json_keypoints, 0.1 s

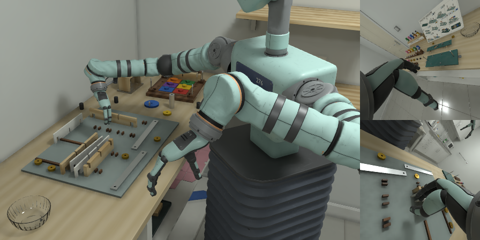R 427 -471 94, 1 0 -100, 7 100 0, 23, tips 13 21 104, 18 57 105, 4 58 105. L 484 315 361, 0 0 -100, -100 0 0, 81, tips 13 10 103, 18 -89 104, 3 -90 105. Base. Camera 738 865 828, -38 -79 -48, -91 42 2
{"right": {"points": [426.0, -471.3, 214.3, 425.3, -492.9, 94.3, 428.4, -449.7, 94.3], "thumb": [12.9, 21.5, 104.4], "index": [17.5, 57.4, 105.1], "middle": [3.6, 57.6, 105.3]}, "left": {"points": [484.5, 315.0, 481.2, 434.1, 314.9, 361.3, 534.7, 315.0, 361.2], "thumb": [12.7, 10.3, 103.3], "index": [17.8, -89.0, 104.3], "middle": [3.4, -89.5, 105.3]}, "base": [0.0, 0.0, 0.000]}

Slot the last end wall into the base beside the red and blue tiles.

{"right": {"points": [439.3, -443.9, 214.3, 441.7, -465.4, 94.3, 438.0, -422.3, 94.3], "thumb": [13.1, 21.4, 104.1], "middle": [3.7, 57.4, 105.1]}, "left": {"points": [484.4, 315.0, 481.2, 434.2, 314.8, 361.2, 534.8, 314.9, 361.2]}, "base": [0.1, 0.1, 0.000]}
